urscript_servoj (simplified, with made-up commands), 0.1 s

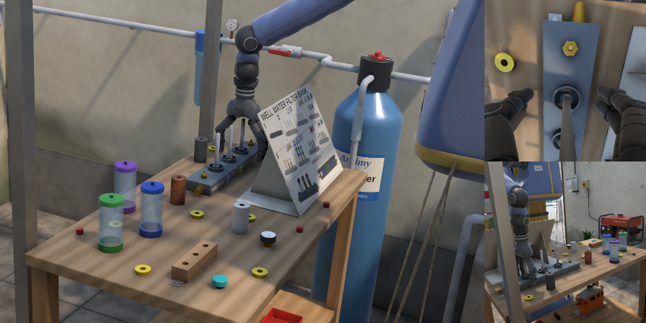R joints 86 49 -122 75 -55 6 -62, 803 -539 42, -1 0 -100, -100 -1 1, 115, tips 0 -70 177, 15 68 178, -15 68 178. Torso joints 884. Base. Camera -21 1427 798, 36 -87 -35, -91 -41 8
servoj([1.5004, 0.8574, -2.1306, 1.3105, -0.9671, 0.1005, -1.0792])
rq_move(63)
set_thumb([0.000, -0.070, 0.177])
set_index([0.015, 0.068, 0.178])
set_middle([-0.015, 0.068, 0.178])
set_torso([0.884])
set_base([0.000, 0.000, 0.0000])

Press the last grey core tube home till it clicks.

servoj([1.4975, 0.8562, -2.1314, 1.3099, -0.9664, 0.1005, -1.0778])
rq_move(62)
set_middle([-0.015, 0.069, 0.178])
